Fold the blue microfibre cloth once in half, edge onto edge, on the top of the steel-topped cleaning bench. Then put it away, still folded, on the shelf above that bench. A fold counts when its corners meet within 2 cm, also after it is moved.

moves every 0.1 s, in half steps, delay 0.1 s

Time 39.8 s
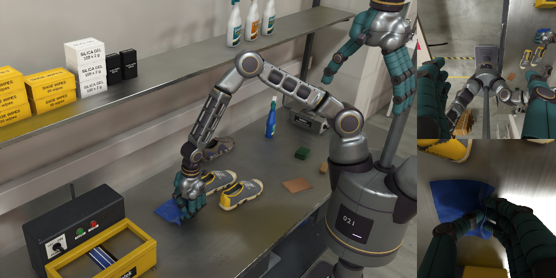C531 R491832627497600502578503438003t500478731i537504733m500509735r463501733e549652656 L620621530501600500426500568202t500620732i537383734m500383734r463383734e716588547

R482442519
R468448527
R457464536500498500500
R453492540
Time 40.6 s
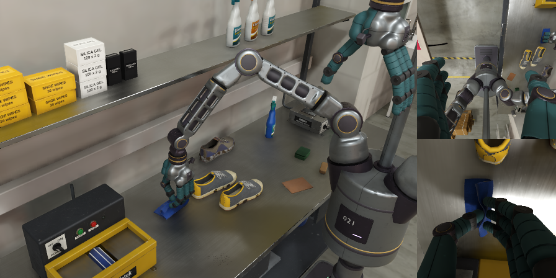C531 R476824639499600502580502440003t500478731i537504733m500509735r463501733e550654665 L620621530501600500426500568202t500620732i537383734m500383734r463383734e716588547

R486524512
R494510506
hold
hold
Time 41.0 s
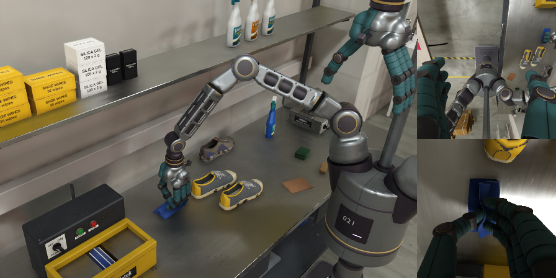C531 R473830642498600502580503440003t500478731i537504733m500509735r463501733e547660666 L620621530501600500426500568202t500620732i537383734m500383734r463383734e716588547

hold
R501496499500500500500
Rr500500501
Rt500500499i500506500m500503499r500508501
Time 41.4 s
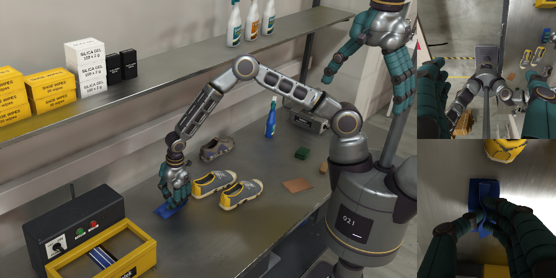C531 R473829642498600502580503440003t500478731i537504733m500509735r463501733e547660666 L620621530501600500426500568202t500620732i537383734m500383734r463383734e716588547

R504494501t500492501i500519502m500514500r500520502
R504490501t500487501i500524501m500518499r500520500
R503486500t500488501i500520500m500519500r500519500
R503482500i500513500r500516500
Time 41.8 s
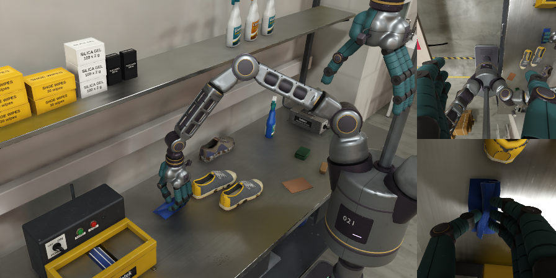C531 R473829642498600502580503440020t500472731i537520734m500520734r463517734e548660666 L620621530501600500426501568202t500620732i537383734m500383734r463383734e716588547

R503478500r500511501
R503470500
R503464500t500499500
R503464500
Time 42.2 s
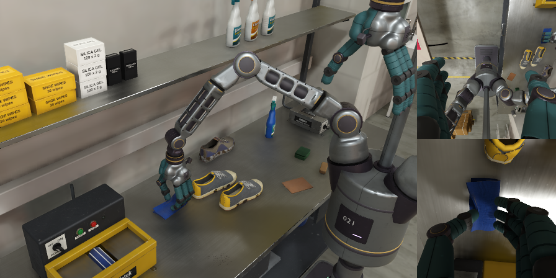C531 R473824642497600502580503440039t500465732i537532734m500532734r463532734e549657666 L620621530501600500426500568202t500620732i537383734m500383734r463383734e716588547

R503468500
R503478500500508500500
R501484501500516500500
R500490503500528500500
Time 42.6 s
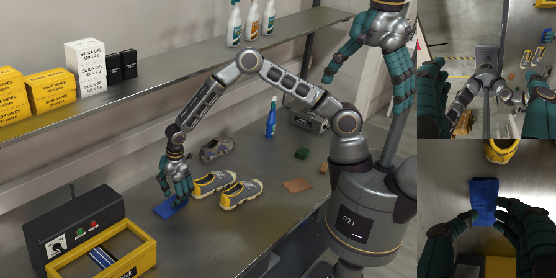C531 R473819642497600502578503437039t500465732i537532734m500532734r463532734e551653666 L620621530501600500426500568202t500620732i537383734m500383734r463383734e716588547

R497494503500542500500
R496496504500556500500
R494498506500566500500
R493496504501576501500
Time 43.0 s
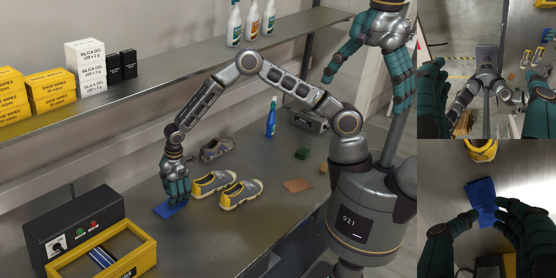C531 R472819642498600502558503418039t500465732i537532734m500532734r463532734e550653663 L620621530501600500426501568202t500620732i537383734m500383734r463383734e716588547

R494496506503584500500
R492496506503592500500
R490498507501598501500
R492500506501602501500
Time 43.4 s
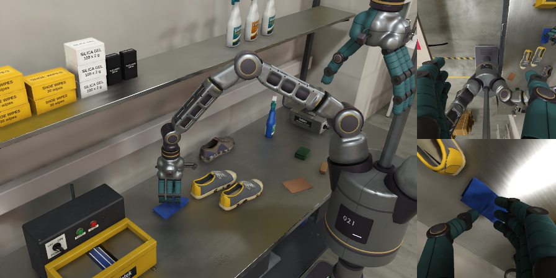C531 R469819644500600504492504400040t500465732i537532734m500532734r463532734e549653656 L620621530501600500426501568202t500620732i537383734m500383734r463383734e716588547

R492502509501604499500 L504498501
R490500507501606499500
R489502509501604499500
R492504509501602501500
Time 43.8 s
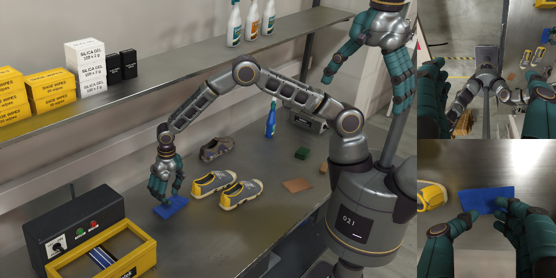C531 R467820645504600503425505435040t500465732i537532734m500532734r463532734e546657649 L620621530501600500426501568202t500620732i537383734m500383734r463383734e716588547

R492502509501600501500
R493504507500594500500
R492502506500588500500
R494504509500580500500
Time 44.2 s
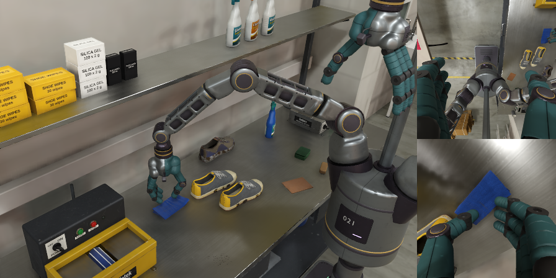C531 R465822647506600500400506500040t500465732i537532734m500532734r463532734e545661644 L620621530501600500426501568202t500620732i537383734m500383734r463383734e716588547

R496504507499572501500
R496502507499560501500
R499500504500548500500
R499498501500534500500
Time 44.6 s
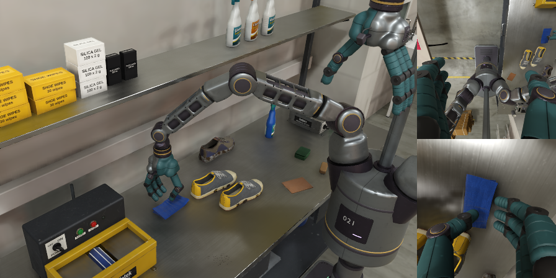C531 R463823648506600497411507545040t500465732i537532734m500532734r463532734e543663642 L620621530501600500426501568202t500620732i537383734m500383734r463383734e716588547

R501498501501522501500
hold
R503496500
R501494501
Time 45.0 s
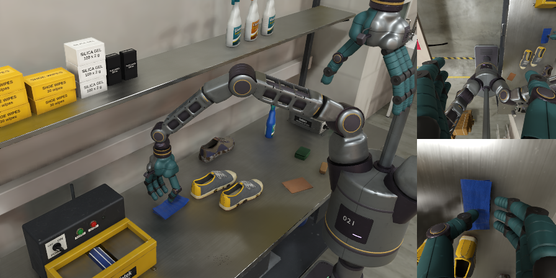C531 R463824648505600496421506560040t500465732i537532734m500532734r463532734e543664641 L620621530501600500426500568202t500620732i537383734m500383734r463383734e716588547

hold
hold
hold
R507498498500502500500
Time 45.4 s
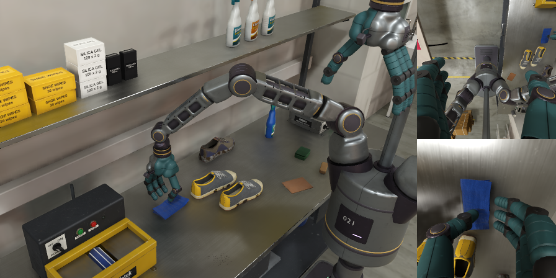C531 R463824648505600496420506560040t500465732i537532734m500532734r463532734e543664641 L620621530501600500426500568202t500620732i537383734m500383734r463383734e716588547

R514504497
R520512494499504501500
R521518493499504501500
R518522493
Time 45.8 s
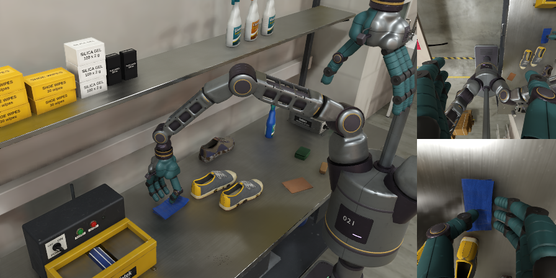C531 R465826647505600496422506562040t500465732i537532734m500532734r463532734e543664640 L620621530501600500426500568202t500620732i537383734m500383734r463383734e716588547

R514524494500502500500
R508522497
R506518500
R503512500
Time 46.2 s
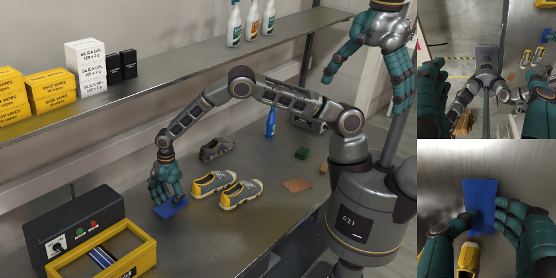C531 R467832646505600496422506563039t500465732i537532734m500532734r463532734e543666640 L620621530501600500426500568202t500620732i537383734m500383734r463383734e716588547

R503508500
R504506501m500501501
R504504501
Rm500502501r500501500
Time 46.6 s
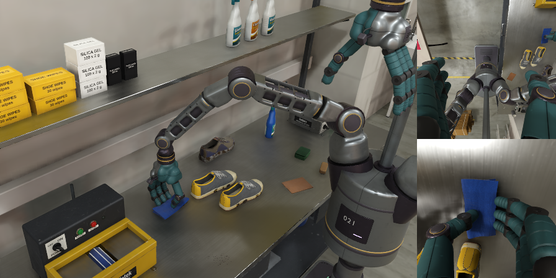C531 R467832647505600496422506563039t500465731i537532734m500532734r463532734e542667640 L620621530501600500426500568202t500620732i537383734m500383734r463383734e716588547

Rt500500501i500501501m500502501
Rr500502501
hold
Ri500501500m500502501
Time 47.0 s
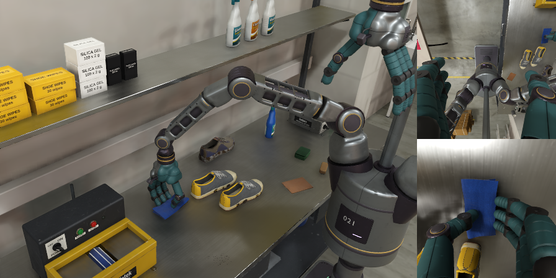C531 R467832647505600496422506563039t500465732i537533735m500532734r463533734e542667640 L620621530501600500426500568202t500620732i537383734m500383734r463383734e716588547

hold
Rm500503501
R504504499t500505500i500495500m500496500r500495500
Rm500495500
